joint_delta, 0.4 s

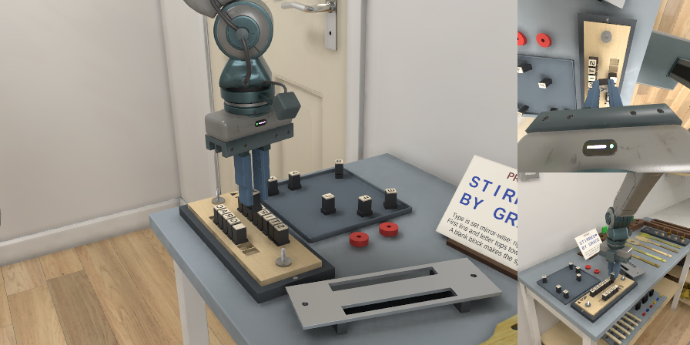R joints -18 32 -26 115 22 38 51, 513 -20 94, 0 0 -100, -95 -30 0, 14. Torso joints 481. Base. Camera 283 -721 440, 30 87 -39, 94 -34 -5

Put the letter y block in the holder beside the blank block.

R493500466537538479542486 T499 B500500500
